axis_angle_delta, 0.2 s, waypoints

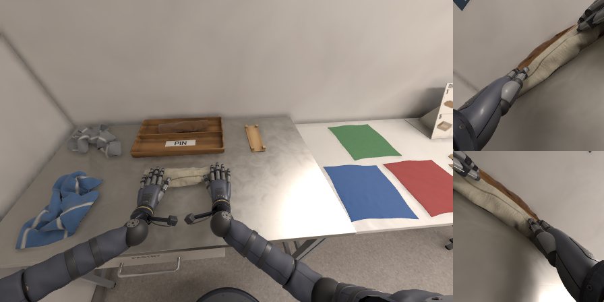R 526 -4 838, 50 -1 -86, 86 -1 50, 30, tips 56 103 76, 27 143 97, 4 153 102, -17 145 98, -40 123 85. L 528 220 840, 50 0 -86, -86 1 -50, 30, tips 56 -104 75, 27 -144 95, 4 -153 102, -18 -146 96, -40 -122 86. Base. Head -6 46. Camera 130 -8 1481, 69 -7 -72, -10 -100 0

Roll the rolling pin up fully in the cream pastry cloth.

right position: -1.5 0.1 0.0; rotation: -0.62 0.74 -0.24 0.2; gripper: 3.0; thumb: 0.0 0.1 -0.1; index: 0.0 0.0 0.0; middle: 0.0 0.0 0.0; ring: -0.1 -0.1 0.0; little: 0.0 0.0 0.0
left position: -1.5 0.1 -0.5; rotation: -0.64 -0.34 0.69 0.4; thumb: 0.1 0.1 0.1; index: 0.0 0.2 0.1; middle: 0.0 0.1 0.0; ring: 0.0 -0.4 -0.8; little: 0.0 0.0 0.0
base: 0.0 0.0 0.0
head: 0.0 0.1
